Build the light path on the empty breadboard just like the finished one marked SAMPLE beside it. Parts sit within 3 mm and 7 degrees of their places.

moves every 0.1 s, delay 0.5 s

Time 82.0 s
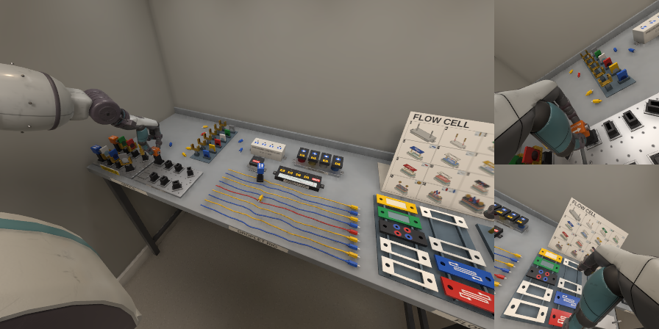C540 R616585297500600499558500581119t521486652i530630654m506630655e643583181 L400616416498600500467500406010t523463653i524421655m509444579e341514302 E536540

L500503500
L500505500
L500506500
L500505500
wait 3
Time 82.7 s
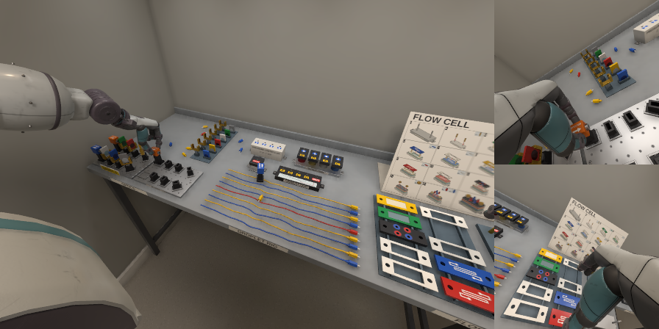C540 R616585297500600499558500581119t521486652i530630654m506630655e643583181 L400617416498600499468499405010t523463653i524421655m509444579e341514302 E536540

L500504500t501488497i501512497m500500501
Lt502479494i503520494m500501502
L500504500t503472490i504527490m500501501
L500505501
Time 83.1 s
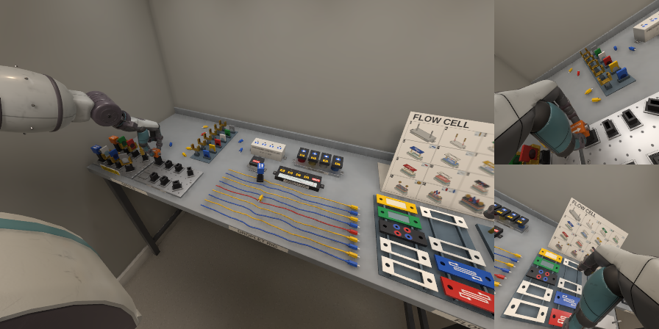C540 R616585297500600500558500581119t521486652i530630654m506630655e643583181 L400618416498600499468499405010t523463653i524422655m509444579e341515303 E536540

Lm500500499
hold
Lm500499499
hold
hold
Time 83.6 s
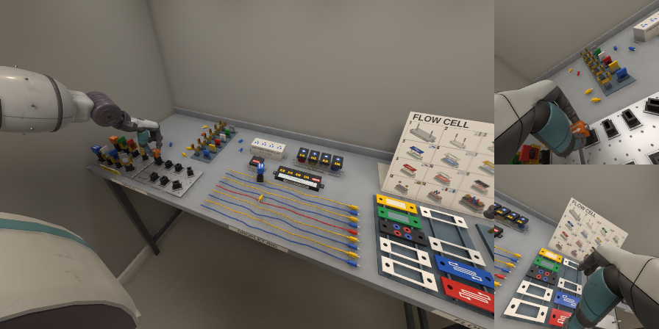C540 R616585297500600500558500581119t521486652i530630654m506630655e643583181 L400618416499600499468499405008t522463653i523422655m509445580e341515303 E536540

L499505500
L499506500
L500507500
L500508501
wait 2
L499509500
L499510500
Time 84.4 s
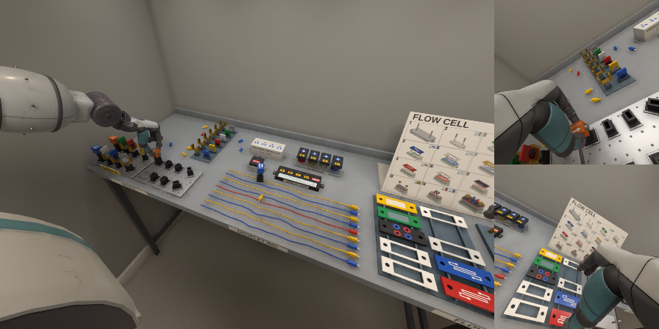C540 R616585297500600500558500581119t521486652i530630654m506630655e643583182 L400618417499600500468499405008t522462653i523422655m509444579e341515303 E536540

L500511501
L500512501
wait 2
Lt501486496i502514496
Lt500499500i500501500
Lt500501500i500499500
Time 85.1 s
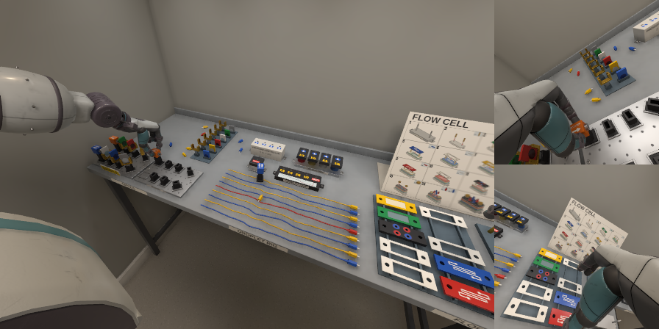C540 R616585297500600500558500581119t521486652i530630654m506630655e643583182 L400618417499600500468499405008t522462653i523423654m509444579e341515303 E536540

hold
Lt501500500i500499500
Lt501500500i500499500
Lt500502500i499497500
hold
